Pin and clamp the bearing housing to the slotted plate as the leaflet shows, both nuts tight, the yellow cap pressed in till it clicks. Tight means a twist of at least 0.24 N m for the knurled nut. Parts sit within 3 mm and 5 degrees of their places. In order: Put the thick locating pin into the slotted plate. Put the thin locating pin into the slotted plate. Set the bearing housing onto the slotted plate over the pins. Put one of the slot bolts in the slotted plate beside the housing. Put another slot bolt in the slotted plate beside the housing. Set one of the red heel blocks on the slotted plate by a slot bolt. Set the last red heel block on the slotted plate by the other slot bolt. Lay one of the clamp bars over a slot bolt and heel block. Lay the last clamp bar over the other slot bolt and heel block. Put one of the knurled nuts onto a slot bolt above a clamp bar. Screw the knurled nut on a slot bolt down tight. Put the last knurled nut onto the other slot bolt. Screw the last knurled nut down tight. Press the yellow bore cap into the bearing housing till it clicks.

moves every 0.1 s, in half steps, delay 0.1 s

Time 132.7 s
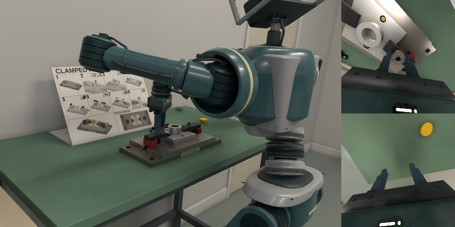C516 R581581606499600500429500570060e655530590 L497591512500600500461500408036e456520450

L500500500500608500500e500502500
L498500502500570500500
L498500502500528500500
hold
hold
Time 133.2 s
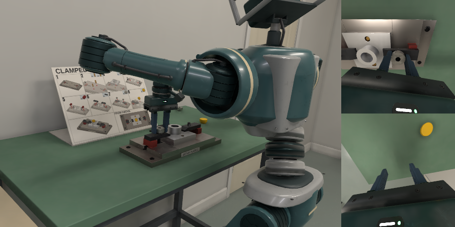C516 R581581606499600500429500570060e655530590 L497591511500600500415500447035e456521450

L500500502500548502500
L500500502500586500500
L500500500500570500500
L500500500500528500500
L500500500500506500500
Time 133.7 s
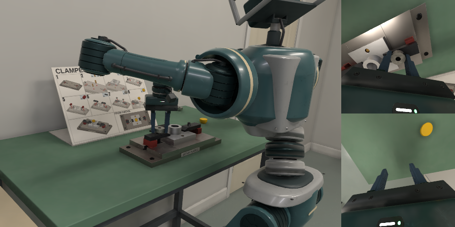C516 R581581606499600500429500570060e655530590 L497591511500600500401500485036e455522450

hold
L500500500500508500500e503494504
L500500500500546500500e503494504
L500500500500580500500
L500500500500566500500
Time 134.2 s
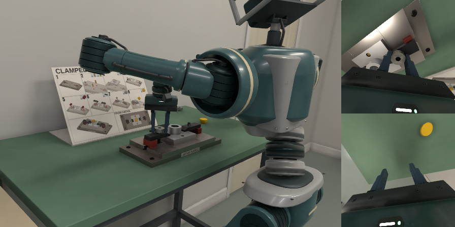C516 R581581606499600500429500570060e655530590 L497591511500600500400500507035e456521450

hold
hold
hold
L500500500500502500515
hold
hold
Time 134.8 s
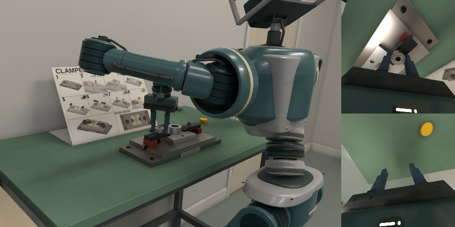C516 R581581606499600500429500570060e655530590 L497591511500600500404500526036e455522450

hold
hold
hold
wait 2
R491502509502494498496 L500488500
R479504521505486495500 L500474500
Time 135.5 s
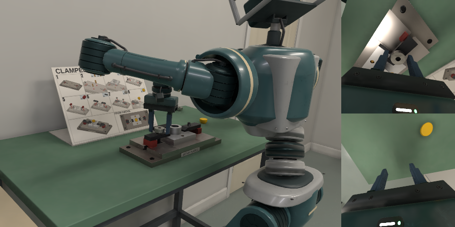C516 R581581606500600500428500570060e655530590 L497591511500600500404500527051e455522450

R460510542509472493500 L497456496500496500500
R444514561513462492500e428482535 L491448491500490500500
R432520572517454490500e422476533 L477460479500474500500
R423522580521450491500 L463478465500456500500e502492441
R421524580521448493500 L449492453500440500500e503500425
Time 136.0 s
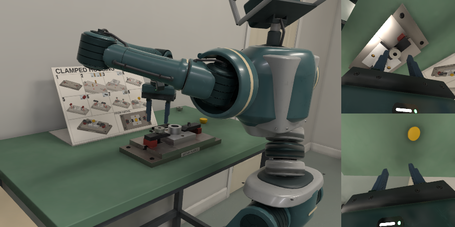C516 R567585620506599512410500544056e640527597 L494581508500600500401500514051e456518445

R421526582521446495500 L440498446500432500500e506510414
R421528582524448497500 L439502442500428500500e512514415
R417528583524448499500 L437500440500426500500
R417528581522446501500 L437500440498426500500
R415526583523446503500 L435500441498426500500
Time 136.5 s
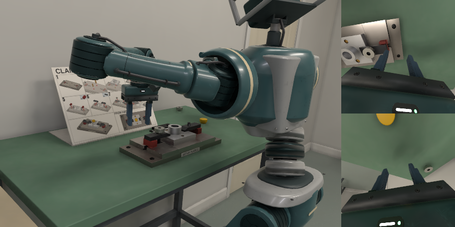C516 R547592641500595532400500498056e620526602 L478580494500600501412500452051e458520423

R415524581523448507500 L437500442500426500500
R414524579523448509500 L437500442500426500500
R420520574520450509500 L437500442500428500500
R425518567518454510500 L437500440498428500500
R445512550513466508500 L435500441498426500500
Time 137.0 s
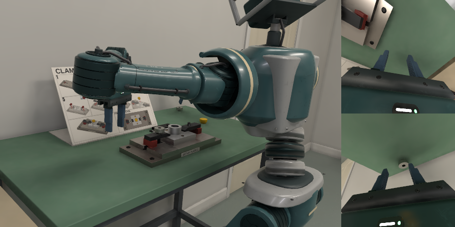C516 R525598662478587544411500453056e604532603 L461580479500600500461500408051e465527404

R464506531509478507500 L437500442500428500500
R484502516 L442500446500432502500
R495500505503496504500 L447500451500438502500
R500500502 L461500465500454500500
L477500479500472500500
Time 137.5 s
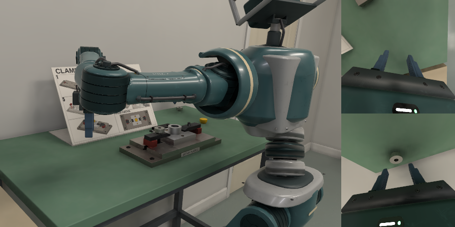C516 R519599667468584545419500441056e597537602 L445580465500600501522501402051e471531394

L489500492498488500500
hold
L500500500
hold
R500502500
R502514498500500498500
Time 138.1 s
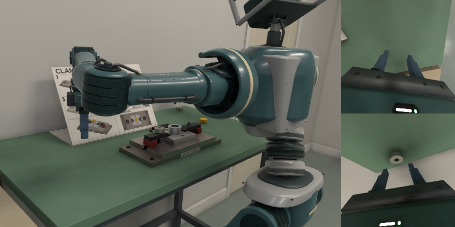C516 R519599667468584545419500441056e598537602 L443580463500600500530500405051e472532394

R501526496
R501534496
R502532500
R502526500
R500518500
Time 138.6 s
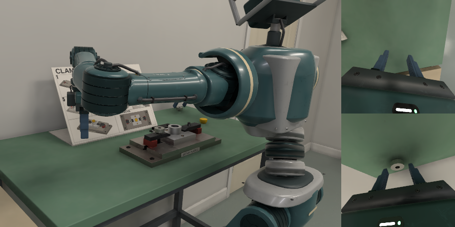C516 R519606667469584544419501441056e597540601 L443580463500600500530500404051e472532394

R498510500
hold
hold
R500500498500500500468
hold
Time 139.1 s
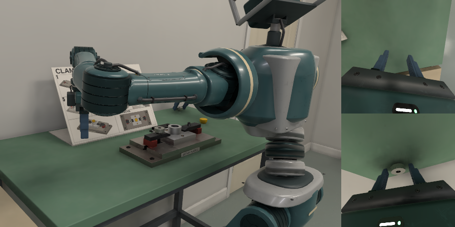C516 R519608667469584545419501441056e596541601 L443580463500600500530500404051e472532394

hold
hold
hold
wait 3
R500488500
R501474496
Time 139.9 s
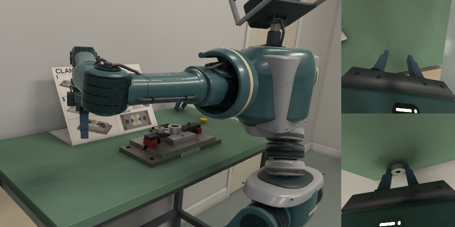C516 R519608667469584545419501441035e596541601 L443580463500600500530500404051e472532394

R501448480500494500500
R502428459500486500500
R501418439500480500500
R501422423500476500500
R501432411500470500500
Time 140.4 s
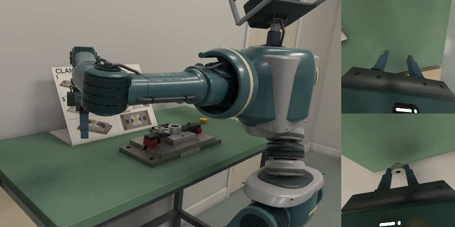C516 R519594659465584542424501435035e605533603 L443580463500600500530500404051e472532394

R502442401500468500500e556466498
R503462394500466500500
R502478387500464498500
R504492384498462498500
R504498384498462500500
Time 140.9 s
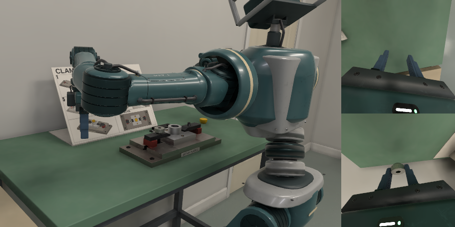C516 R519582633455584531446501416035e618527602 L443580463500600500530500404051e472532394

R504500384500462500500
R503500382500462500500
R503500382498462500500
R505500382498460500500
R505500382500460500500e498496500
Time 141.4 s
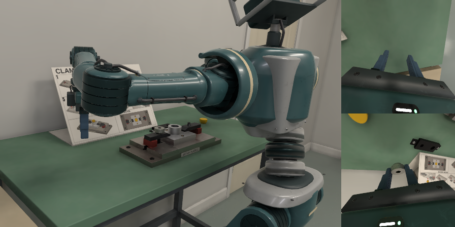C516 R520581603447584513477501403035e624527602 L443580463500600500530500404051e472532394

R506500384500462500500e486490500
R505500382500462500500
R505502382498462500500
R505500382498462500500
R508500384500464500500
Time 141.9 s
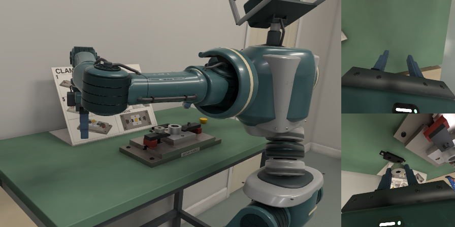C516 R521581572445584494511501401035e621526602 L443580463500600500530500404051e472532394

R508500390500464500500
R507502396500466500500e447492499
R506508414498472500500
R503514439500480500500
R501516467500490500500
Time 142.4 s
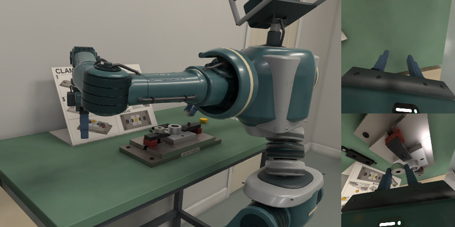C516 R522582544450584478541501409035e609525602 L443580463500600500530500404051e472532394

R500518488498496500500
hold
R500504502
hold
hold
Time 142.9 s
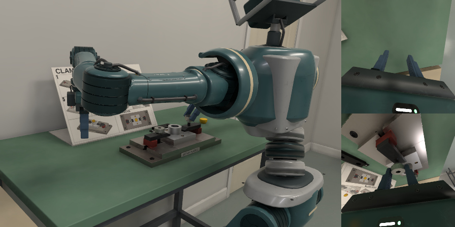C516 R522585540451583475545500411035e606527603 L443580463500600500530500404051e472532394

R500502500
R500506500502500498500
R500508500
R500510500
R500512500
R500512500
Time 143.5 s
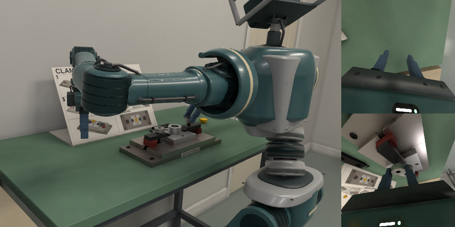C516 R522587540452584476545500411035e605528602 L443580463500600500530500404051e472532394

R500508500
hold
hold
R500504500500500500519
hold
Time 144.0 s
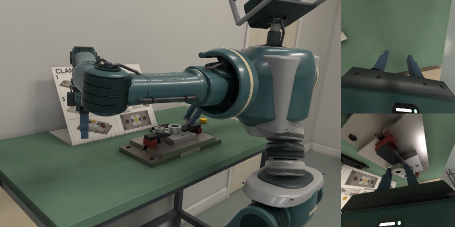C516 R523588540451584476545500411035e605529603 L443580463500600500530500404051e472532394

hold
hold
hold
hold
R500498500502500498500
R500496500503498493500
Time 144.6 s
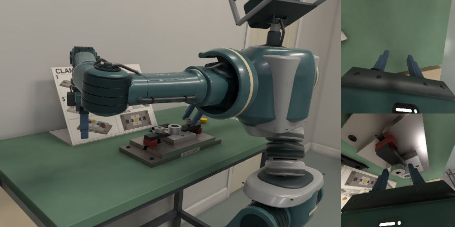C516 R523589540451584476545500411054e605529603 L443580463500600500530500404051e472532394

R502498500506496489500
R502500500511496480500
R502504502514494474500
R500504502518494469500
R502504502519494467500
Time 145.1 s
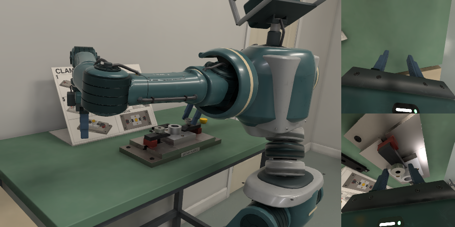C516 R523589540467592482549500413054e597524601 L443580463500600500530500404051e472532394

R502502502520494469500e434464473
R502502502518494469500
R502500502518494471500
R502500502515494478500
R502500502510496484500
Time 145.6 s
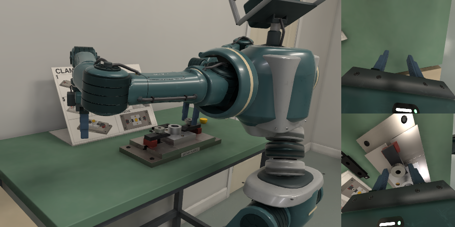C516 R523589540494600497554500416054e580517594 L443580463500600500530500404051e472532394

R502500502505498491500
hold
hold
R500502500
R500504500500500500468
R500504500
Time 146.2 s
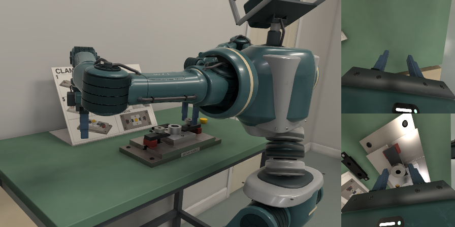C516 R524589540499600500555500416054e576516592 L443580463500600500530500404051e472532394

hold
hold
hold
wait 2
R500502500
R500502500500508500500
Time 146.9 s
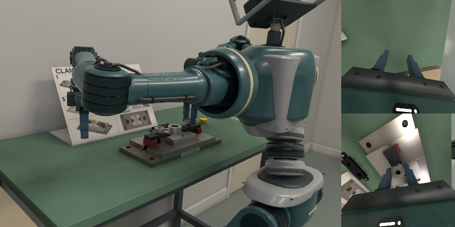C516 R524590540500600500555500416034e576516592 L443580463500600500530500404051e472532394

R500504500500546500500
R500504500500588500500
R500504500500610500500e497486494
R500504500500616502500
R500504500500614502500
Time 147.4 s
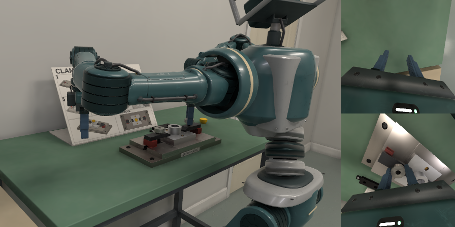C516 R524590540500600500496500400034e575515591 L443580463500600500530500404051e472532394

R500504500500616500500
R500502500500616500500e497482492
R500502500500616500500
R500502500500614500500
R500502500500614502500
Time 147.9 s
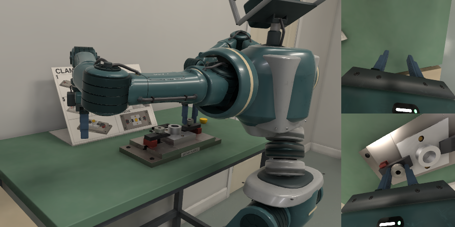C516 R524590540500600500412500453034e575511590 L443580463500600500530500404051e472532394

R500502500500616502500e499482492
R500502500500614502500
R500502500498612500500
R500502500498614500500e499482492
R500502500500616502500
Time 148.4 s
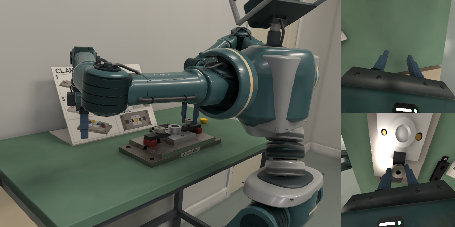C516 R524590540500600500414500552034e575507588 L443580463500600500530500404051e472532394

R500502500500614502500
R500502500500614500500e498480488
R500502500500616500500
R500502500500616500500
R500502500500614500500
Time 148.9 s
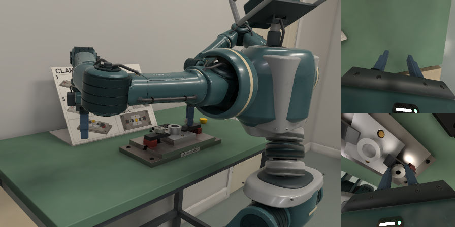C516 R524590540499600500502500600034e574502585 L443580463500600500530500404051e472532394

R500502500500614500500e495472480
R500502500500614500500
R500502500502614500500
R500502500502614500500
R502502500500616500500
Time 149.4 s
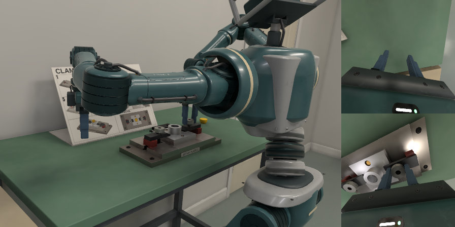C516 R523590540499600500586501551034e573495581 L443580463500600500530500404051e472532394

R502502500500616500500
R502502500500614500500e491466465
R502502500500606500500
R502502500500568498500
R500502500500526498500
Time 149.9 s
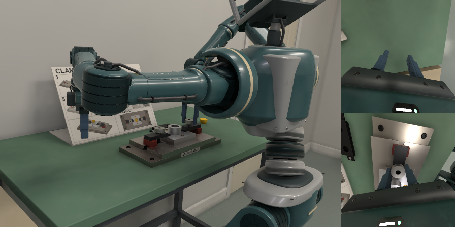C516 R523590540498600500590501456034e572487574 L443580463500600500530500404051e472532394

hold
hold
R502502500500500500514
hold
hold
hold
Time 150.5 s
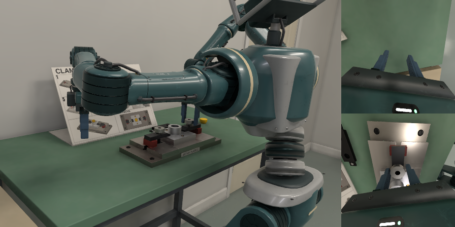C516 R524590540499600500587501451046e572486573 L443580463500600500530500404051e472532394

R498500498500492500500
R498500498500454500500
R500500500500414500500
R500498502500394500500
R500500500502390500500
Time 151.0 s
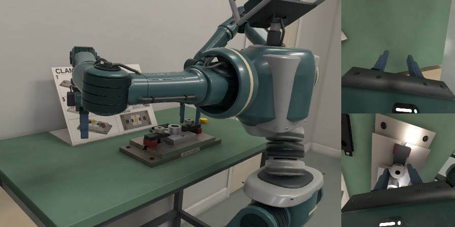C516 R523590540499600500598501481048e572489575 L443580463500600500530500404051e472532394

R500500500502390500500
R500500500500388500500
R500500500500388500500
R500500500500390500500e502522516
R500500500500390500500
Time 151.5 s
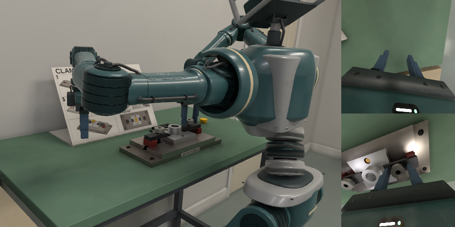C516 R524590540499600500568501573048e574497582 L443580463500600500530500404051e472532394

R498500500500388500500
R500500500500388500500
R500500500500388500500e501518510
R500500500502388500500
R500500500502388500500
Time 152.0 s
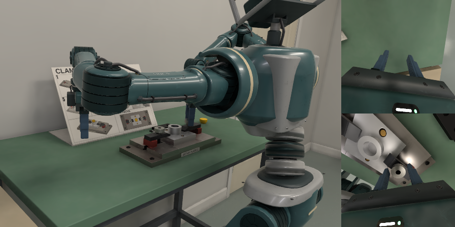C516 R524590540499600500475500597048e574503586 L443580463500600500530500404051e472531394

R500500500500388498500
R500500500500388498500
R500500500500390500500e503512506
R500500500500390500500
R500500500500388500500
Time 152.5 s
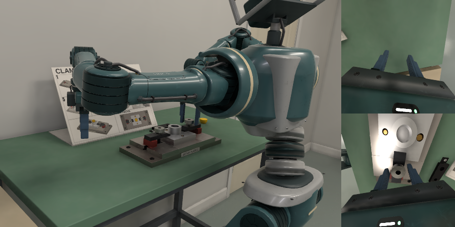C516 R524590540499600500405499531048e575508589 L443580463500600500530500404051e472532394

R500500500500388500500
R500500500500390500500e501512504
R500500500502388500500
R498500500502388500500
R500500500500388498500
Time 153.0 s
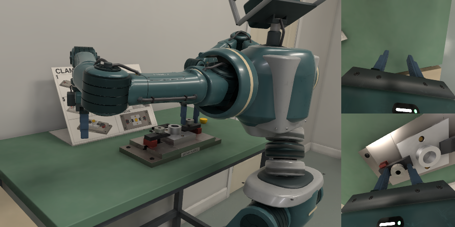C516 R524590540499600500423499436048e575512590 L443580463500600500530500404051e472532394

R500500502500388498500e501510504
R500500500500390500500
R500502500502388500500
R500502500502396500500
R500500500500434500500
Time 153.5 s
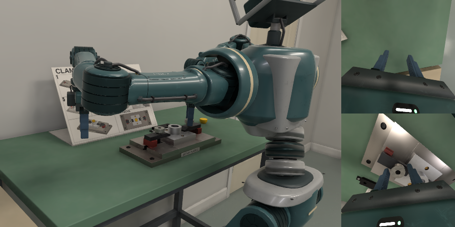C516 R524590540499600500514500401048e575515592 L443580463500600500530500404051e472532394

R500500500500474500500
hold
R500500500
hold
hold
R500498500498500498474
